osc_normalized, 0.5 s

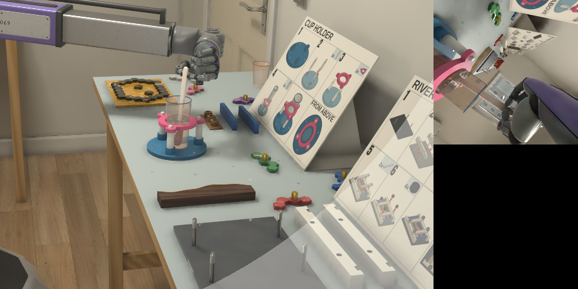R 728 -297 189, -69 -72 -2, 72 -69 0, 0, tips 17 37 104, 19 58 104, 7 33 70, -8 29 64, -17 31 56. Base. Camera 817 -1889 659, 0 93 -37, 100 2 4

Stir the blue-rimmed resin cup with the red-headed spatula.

[-0.214, 0.004, 0.000, 0.000, 0.000, 0.000, 1.00, 0.000, 0.000, 0.000, 0.000, 0.000, 0.000, 0.000, 0.000, 0.000, 0.000, 0.000, 0.000, 0.000, 0.000, 0.000, 0.000, 0.000, 0.000]
